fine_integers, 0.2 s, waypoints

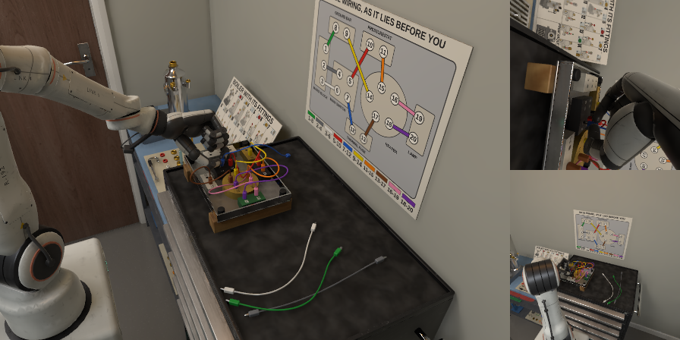R 540 197 87, 50 -62 -60, 77 63 -1, 0, tips 25 54 154, 26 80 156, 9 64 91, -14 60 82, -31 58 74. Base. Camera 238 -651 740, 34 72 -60, 91 -42 0
53964,19680,8684,9649,20486,-4863,0,2544,5393,15422,2625,7995,15630,878,6351,9145,-1447,5978,8176,-3109,5843,7424,0,0,0

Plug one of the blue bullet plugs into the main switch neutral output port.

53741,19693,8516,9642,20496,-4854,9,2612,5847,15217,2625,7491,15428,877,6375,8978,-1438,6055,7999,-3089,5904,7316,0,0,-2
